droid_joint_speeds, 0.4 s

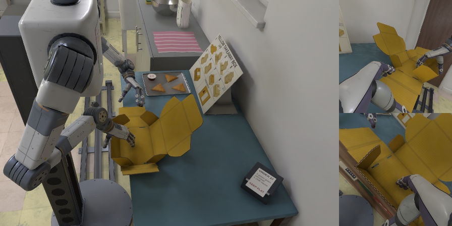R joints -30 14 -54 115 -38 -63 46, 167 7 824, -10 -3 -99, 96 25 -11, 96, tips 15 -12 123, 21 106 124, 4 106 125, -13 107 122, -27 103 103. L joints -21 53 -24 79 142 -64 -79, 231 270 846, -35 -74 -58, -79 57 -25, 96, tips 15 12 123, 21 -105 124, 4 -106 125, -13 -107 121, -29 -105 102. Torso joints 865. Base. Camera 196 -828 1761, 17 73 -67, 99 -15 8

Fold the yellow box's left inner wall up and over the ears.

[0.00, 0.00, 0.00, 0.01, 0.00, -0.01, 0.00, 0.00, 0.000, 0.000, 0.000, 0.000, 0.000, 0.000, 0.000, 0.000, 0.000, 0.000, 0.000, 0.000, 0.000, 0.000, 0.000, -0.39, -0.36, 0.61, -0.01, -0.03, 0.00, -0.36, 0.00, 0.000, 0.000, 0.000, 0.000, 0.000, 0.000, 0.000, 0.000, 0.000, 0.000, 0.000, 0.000, 0.000, 0.000, 0.000, -0.002, 0.000, 0.000, 0.000]
